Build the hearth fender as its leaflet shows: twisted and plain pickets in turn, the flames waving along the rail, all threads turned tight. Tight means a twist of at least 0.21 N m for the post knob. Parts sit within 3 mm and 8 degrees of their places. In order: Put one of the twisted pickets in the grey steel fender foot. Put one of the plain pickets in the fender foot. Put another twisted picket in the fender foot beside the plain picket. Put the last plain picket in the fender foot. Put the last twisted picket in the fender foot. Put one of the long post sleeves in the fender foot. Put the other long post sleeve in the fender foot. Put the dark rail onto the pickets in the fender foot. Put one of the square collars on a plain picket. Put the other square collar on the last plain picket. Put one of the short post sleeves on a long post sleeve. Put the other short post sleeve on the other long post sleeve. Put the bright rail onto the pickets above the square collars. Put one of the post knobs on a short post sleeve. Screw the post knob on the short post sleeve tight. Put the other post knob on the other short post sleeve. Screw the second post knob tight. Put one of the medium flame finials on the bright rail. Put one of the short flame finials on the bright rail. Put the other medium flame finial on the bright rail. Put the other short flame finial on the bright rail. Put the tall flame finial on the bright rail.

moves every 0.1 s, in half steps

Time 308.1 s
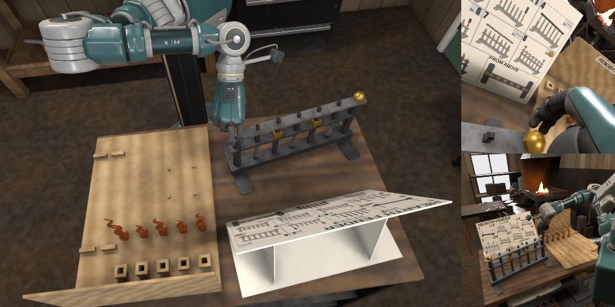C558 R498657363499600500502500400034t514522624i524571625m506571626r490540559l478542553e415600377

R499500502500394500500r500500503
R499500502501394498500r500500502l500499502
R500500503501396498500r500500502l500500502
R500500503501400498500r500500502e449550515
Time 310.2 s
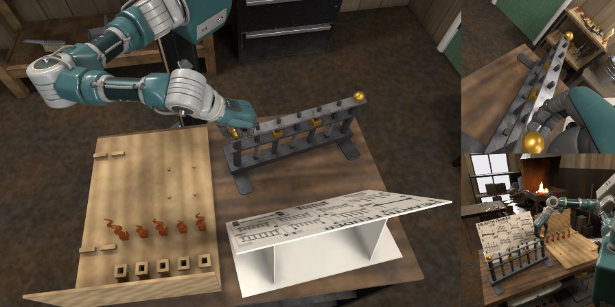C558 R498658363499600500595501531025t515523624i524564626m506563626r490540566l479539560e400621377

Rt501509499i499497499m500496498r500501499l500500499
Rt501515497i499494498m500494497r500500497l500500497
Rt501513497i499494498l501500497
R499498502499514502500i499493498m500492497r500500497
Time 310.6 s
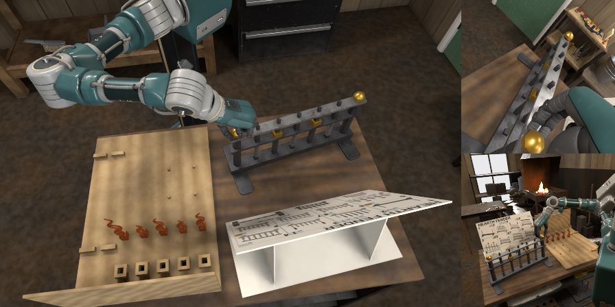C558 R498658363499600500595501531022t515526624i524563625m506563626r490540563l479539557e400621377

R499500502499552502500r500500497l501501497
R498500503498584499500
R498500503498596499500r500500497
R499500504500596500500t502513497i499492498r500501497l500500498
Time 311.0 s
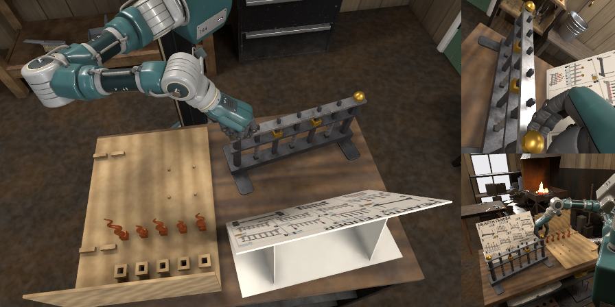C558 R498658363499600500598501481022t514526624i524563625m506562626r490540560l479540555e395623380

R499500504500598500500t502515496i499491497m500491496l500500498
R499500504499600502500t502517496m499490496r500501498l500500498e529464491
R501500506499604502500i498491497r500501498l500501498
R501500506499610502500
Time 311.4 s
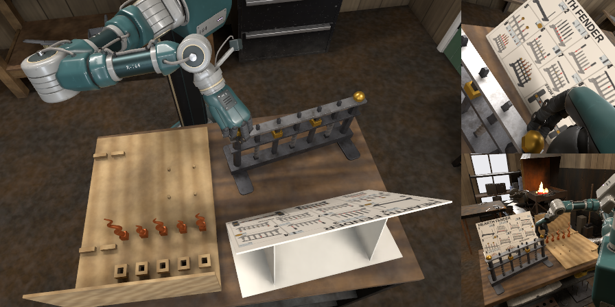C558 R498658363500600500560500420021t514526624i524563625m506562625r490541557l479540552e400616378

R501500506499616502500m500490496r499501499e594434479
R501500506499618502500
R499500504499618502500t503516496r499501499l500501499e611442489
R501500506500618503500e610440501
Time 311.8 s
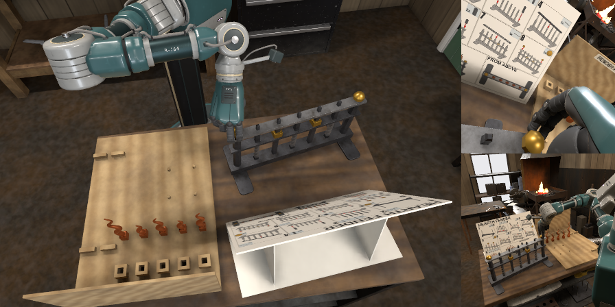C558 R498657363501600500480500402021t514526624i523563625m506562625r490542556l478541551e421604374

R501500506500618503500e604438513
R501500506500618503500e595448519
R502500504500604503500e578456522
R502500504500562503500
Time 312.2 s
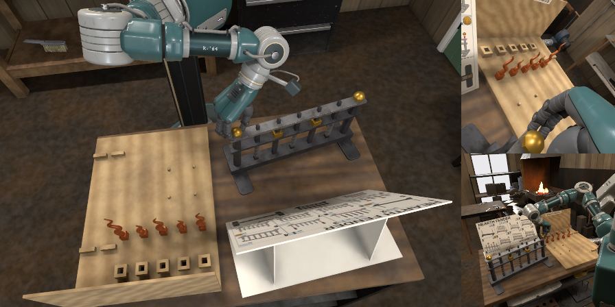C558 R498657363500600499415499448021t514526624i523563625m506562625r490542556l478542551e440592378

hold
R502500504
R502500504500500500500
hold
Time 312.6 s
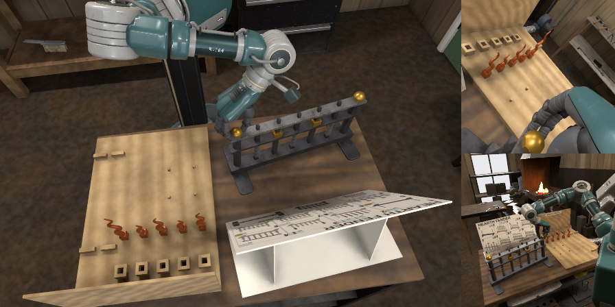C558 R498657363499600498410499456021t514526624i523563625m506562626r490542556l478542551e442591378

hold
Rt503511498i499494499m500493498
R502498504500492500500t501503500i500499500m500498500
R502498504500454500500t500499500i500501500m500501500e474496501
R500500503502414501500t500498500i500501500
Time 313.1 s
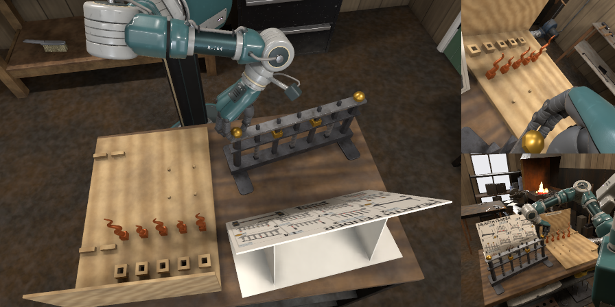C558 R498657363500600498417499445024t514526624i524565626m506564626r490542556l478542551e439591379

R500500503502394501500i500501499m500502499e422510498
R500500503502390501500t500497500i500502500
R502498504500390500500t500496500i500506500m500508500r500499502l500499501
R502498504500390500500i500505500m500507500r500498506l501497503e389572489
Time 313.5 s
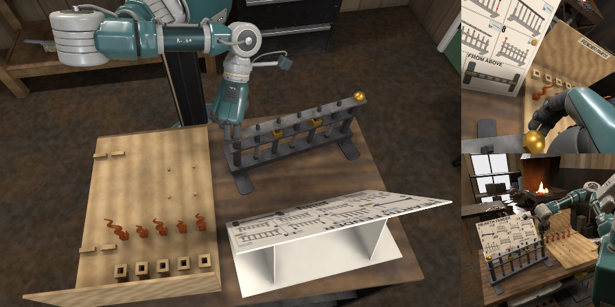C558 R498657363499600499480499402029t514523624i524568626m506567626r490542556l478542551e422596378

R500498503501392498500t501499500m500505500r500500505l501498505
R499500502501392498500t501501500r500499503
R499500502500394500500r500500502l500500502
R500500503500396500500r500500502l500501503e427566516
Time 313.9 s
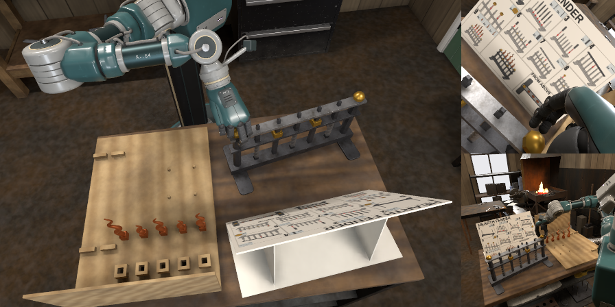C558 R498658363499600500556501417034t515522624i524571625m506572626r490541561l478539555e401612378

R500500503501398498500r500500502
R500498503501402498500r500500502l500500503
R499500502501406498500r500500502
R500498500503406500500r500500502
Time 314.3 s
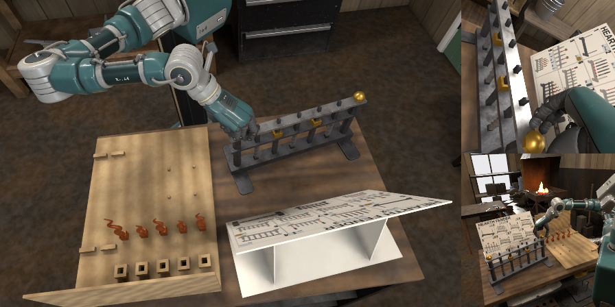C558 R498658363498600499597501474034t515522624i524571625m506572626r490541564l478540559e394620380

R499498502503404500500r500500502e523512485
R500498503501400498500l501500501
R500500503501410498500
R502498504501446498500
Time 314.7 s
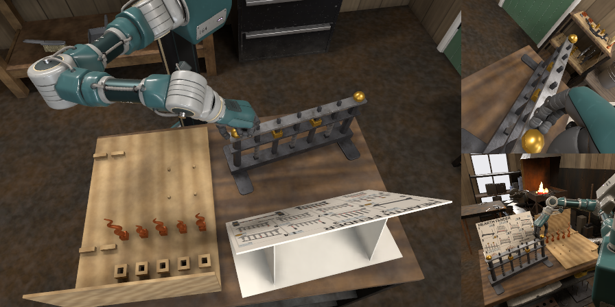C558 R498658363499600500591501541034t515522624i524571625m506572626r490541566l479539560e402621376

hold
hold
hold
hold
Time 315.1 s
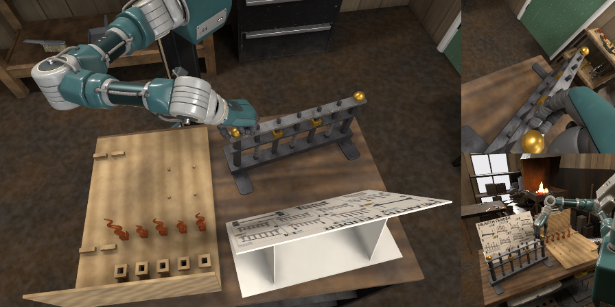C558 R498658363499600500587501549034t515522624i524571625m506572626r490541566l479539560e403621375

Rt500501500i500499500m500498499
Rt500505500i500495500m500494499
hold
Rt500504500i500495500
Rt500499500i500495500m500496500
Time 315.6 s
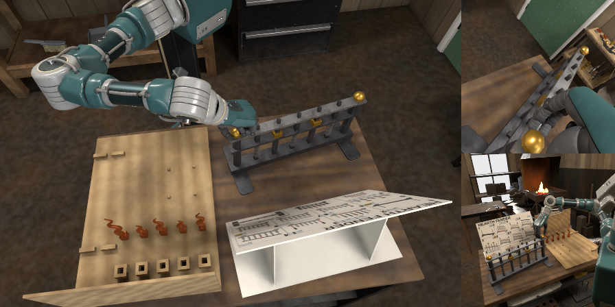C558 R498658363499600500587501549026t515525624i524566625m506566625r490541566l479539560e403621375

Ri500495500m500496501
Ri500500499
Rt501502500i500498500m501500500
Rt502516496i499492498m500495497r500500499l500500498
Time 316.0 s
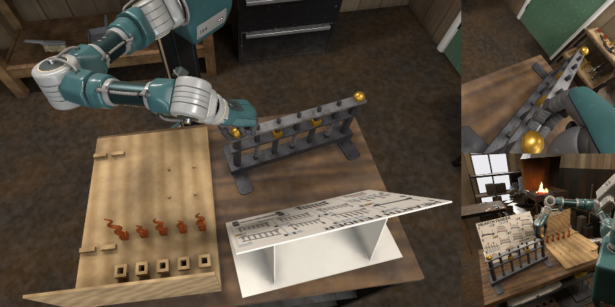C558 R498658363499600500587501549025t515524625i524565625m506564626r490541566l479539560e403620375

Rt503526492i498486496m500490495r500500497
Rm499489495l501500497
R500498503499524502500i498486496m499489496r500500497
R499498504499558502500r500500497l501501498
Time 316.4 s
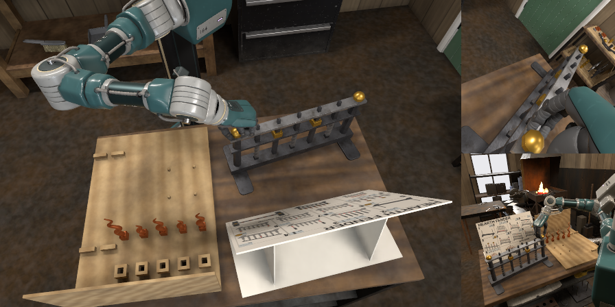C558 R498658363498600500590501543021t514527624i524563625m506563625r490541563l479539557e402621376

R499498504498580499500t503524493l500500498
R499498504498584499500t504524492i497487495r500500497l500500498e460506521
R500498503500560500500t506528490i497485494m500487494l500500498
R500498503500528500500t507531488i496484493m500485493r500501497l500501498
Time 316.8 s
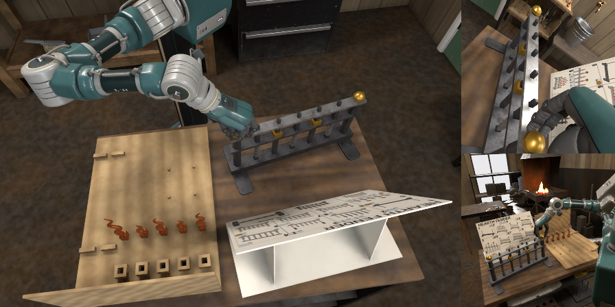C558 R498658363499600500600501492021t512527624i524562625m506563625r490541560l479540554e395622379

Rt509533487i497483493m499484492l500501498
R500498503r500501497l500501498
Rm499484493r500501498l500501498
Ri496484494
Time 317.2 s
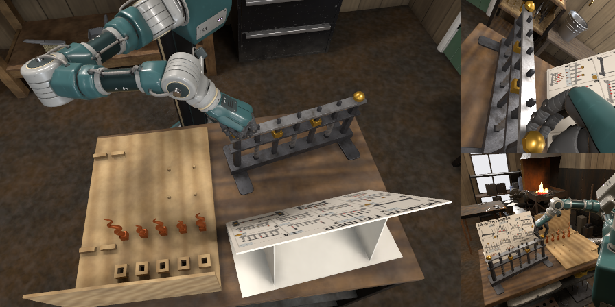C558 R498658363499600500599501489020t512527624i525561625m506563625r490542557l478541552e395622379

R500498503500510500500
R500500503500538500500t509533487r500501499
R499500504497564500500
R500500503497576500500
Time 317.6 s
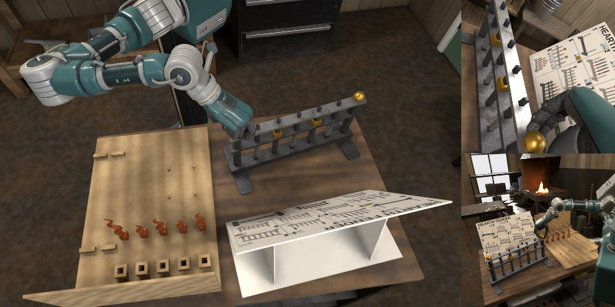C558 R498658363499600499591501459020t512528624i524562625m507564625r490543556l478542551e394622380

R500500503500570500500
R499498502501542498500t511533487
R499498502500516500500
hold
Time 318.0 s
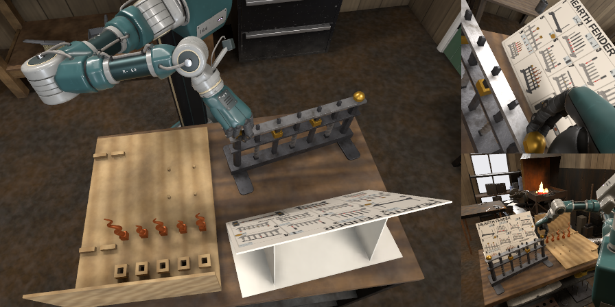C558 R498658364500600500578500437020t511528624i524560625m507564625r490543556l478542551e396620379

Rt513533487m498483492
R499498502500510500500
R499498502500536500500
R500498500500552500500t514533486e526472492
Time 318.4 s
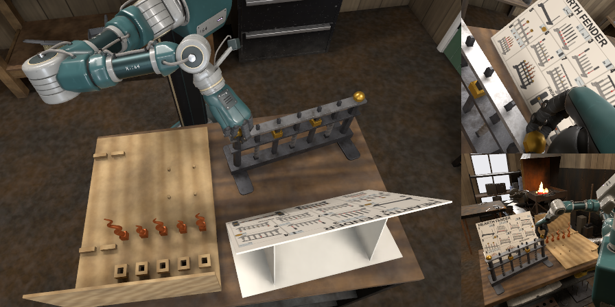C558 R498658364500600500567500426018t511529624i525561625m504563625r490543556l478542551e398619378

R500498500500538500500i496483493
hold
hold
R500498500499520502500
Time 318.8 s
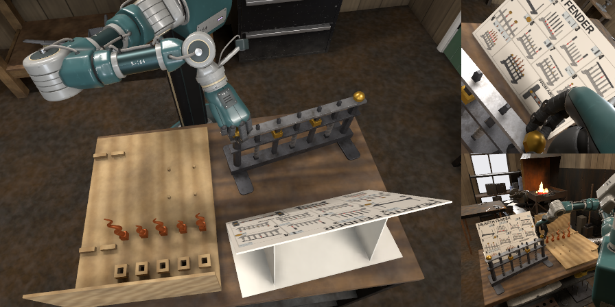C558 R498658363500600500558500418018t512529624i525561625m504563625r490543556l478542551e400616378

R500498500499536502500
R500496500500528500500
hold
hold
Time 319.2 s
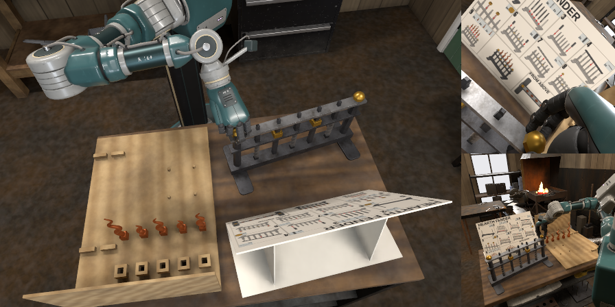C558 R498658363500600499545499411018t512529624i525560625m504563625r490543556l478542551e404614377

R500498500502522501500t515532486i495482492
R500498500502540501500
R500496500499532502500
R499496502
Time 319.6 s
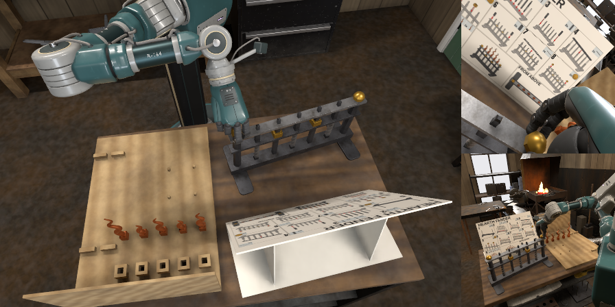C558 R499658363500600499528499404018t512528624i525560625m504563625r490543556l478542551e408611375

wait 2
Rt509517495i497491497m501492497
Rt499500500i500499500m500499500
Rt500499500i500501500m500501500
Rt500499500i500502500m500501500
Rt501499500i500502500m500502500
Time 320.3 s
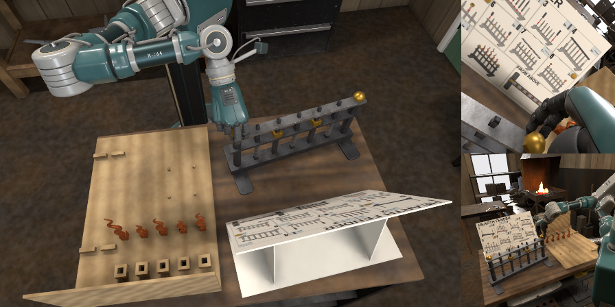C558 R498657363500600499527499404023t512525624i525562625m504565625r490543556l478542551e409611375

Rt500499500i499502500m500503500
Rt502493500i500509500m500508500r500500503l501498502
Ri499511500m501507500r500499504l501497503
Rt502496500i499509500r500498507l500498505
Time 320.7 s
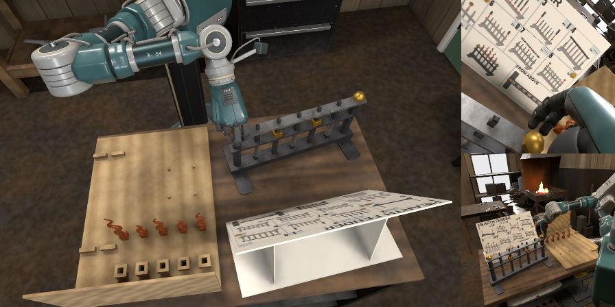C558 R498657363500600499527500404036t513520624i525571625m504571625r490542558l479540553e409611375

Rt502500500i499503500m502502500l500499504
R500498503r499500504
R500496503r500500502l501500502
R500484503r500500502e496490505
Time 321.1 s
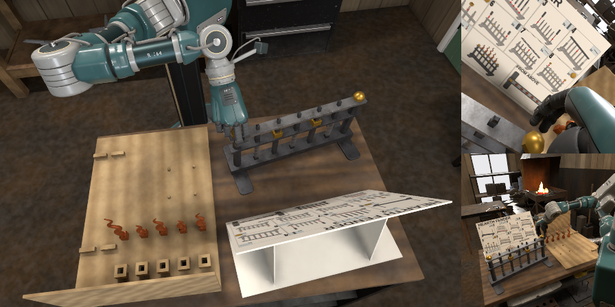C558 R498657363499600500527500404038t515520624i524574625m506573625r490541564l478539557e409611375

R500466503l501500502
R500454503r500500502l500500502
R500454503r500499501
R500466503
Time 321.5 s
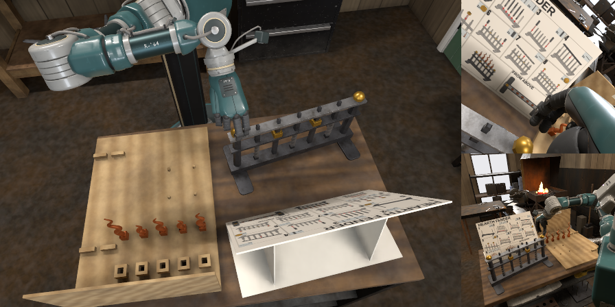C558 R498649363500600499527500404038t515520624i524574625m506573625r490541566l479539559e409607377

R500484503
hold
hold
R499498504
Rt500497501i500504501m500502500r500500501
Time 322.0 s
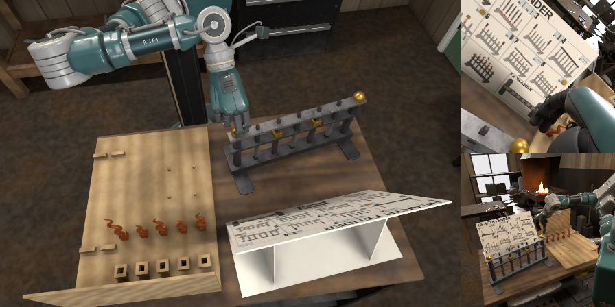C558 R498647363499600500527500404038t515520624i524574625m506573625r490540566l479539559e409607377

Rt500487502i499513502m499510501r500498511l501499504
Rt500476501i498524501m499521502r498512541l501501526
Rt500474499i497524499m498523502r497546554l497524546
Rt500480497m498522499r497561543l492558540
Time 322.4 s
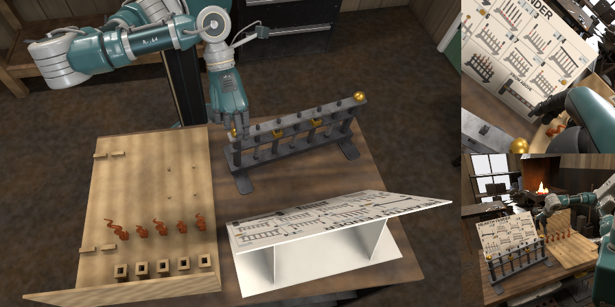C558 R498647363500600500527500404081t515498626i522596627m505592628r489549606l480539586e409607377

Ri499509497m499514498r499551517l492560519
Rr500529500l495543498
Rr500513498l500516495
R497500500500498500500t500502501i500499500m500498500r500500499l501489503
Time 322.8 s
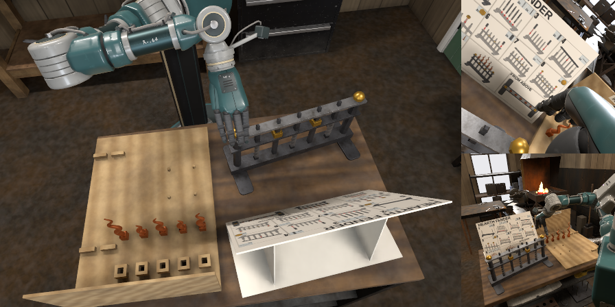C558 R498647363500600500527500404096t515488623i521601626m504606626r487604622l471602604e409607377

R482506484495488504500t500507502i500494500m500492500r500490500l501492504
R463514466487476508500t500511501i500492499m500489499r500489500l500493503
R449524451481462513500t500512501i500494499m500489500r500489500l500496501
R447534444477452515500t500510500i500492499m500488500r500489500l501489501
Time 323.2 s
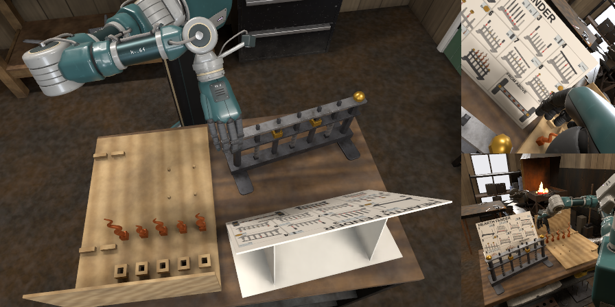C558 R491650356495599491543494410080t515499625i521593625m504595625r487593622l472591608e400614378

R454544444475448517500t500509499i500489500m500488500r500489500l500485501
R462552450473448517500t500509500i500488500m500488500r500489500l500487500
R468556455473448517500t500510500i500488500m500488500r500488500l500488500
R472562460473448517500t500511500i500488500m500488500r500488500l500495500
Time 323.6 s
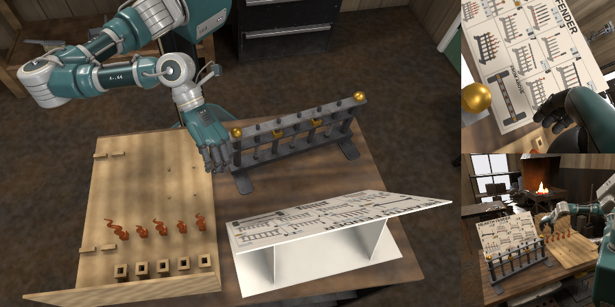C558 R482661344489595470574488434055t515510625i521580625m504581625r487579622l472574609e387628384

R475564462473448517500t500510500i500488500m500488500r500489500l500496500
R478566462474448516500t500510500i500495500m500495500r500494500
R479568460474448516500t500509500i500496500m500495500
R479572460474448516500t500507499i500495499m500497499
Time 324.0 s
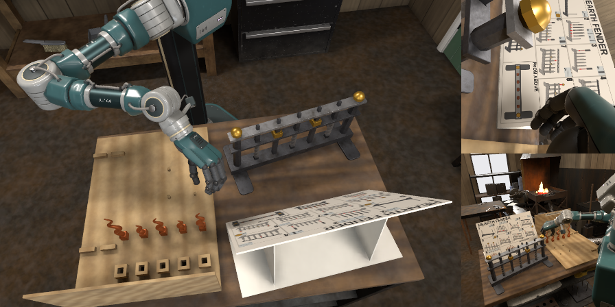C558 R478675334493586450595490469033t515522625i521570626m504570625r487569622l472570609e380637390

R479574458474450516500t500501500i500498500m500498500
R477574456475452517500t500504499i500498500m500499500
R483562463481462513500t501514497i500494499m500497499
R488546472486474509500t500501500i500501500m499500500
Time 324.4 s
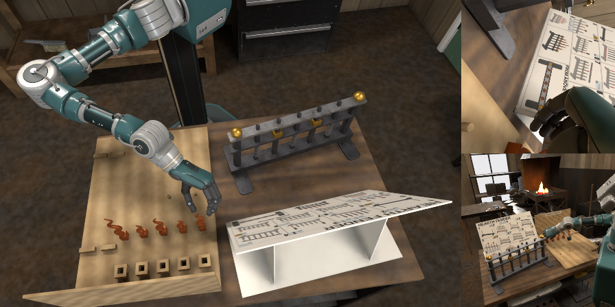C558 R473690325503577436600499503023t515528624i521566625m504568625r487569622l472570609e377639392

R495524486492486504500
Rm500501501
R499498502
hold
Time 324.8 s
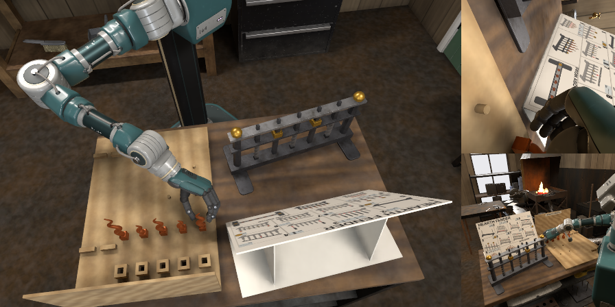C558 R473693323506575434600501510027t515526624i521568625m504568625r487569622l472570609e378639392

R500498503
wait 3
R501496506
hold
R500498503
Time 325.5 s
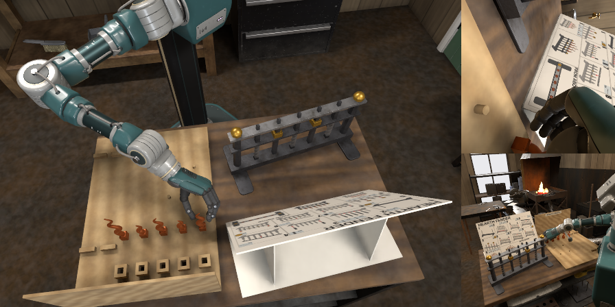C558 R473693323506575434600501510027t515526624i521568625m504568626r487569622l472570609e377639392

hold
hold
R501512491500498500500
R504524481500496500500
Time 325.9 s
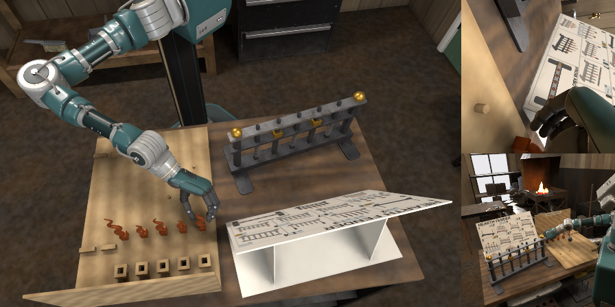C558 R473694322506575434599501510027t515526624i521568625m504568626r487569622l472570609e378638392

R504526478
R503522482
hold
R500502500
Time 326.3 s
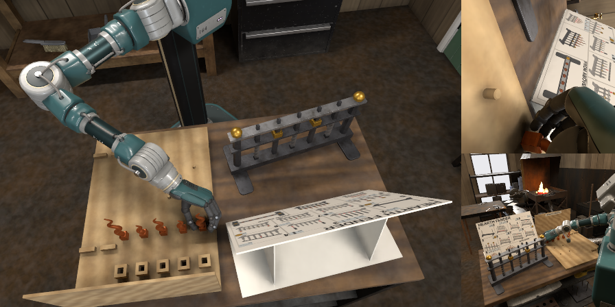C558 R473698317507575434599501511027t515526624i521568625m504568626r487569622l472570609e381637389

hold
hold
Rt500505500i500495500m500495500r500494500l500495500
hold
Rt500505500i500495500m500494500r500494500l500495500
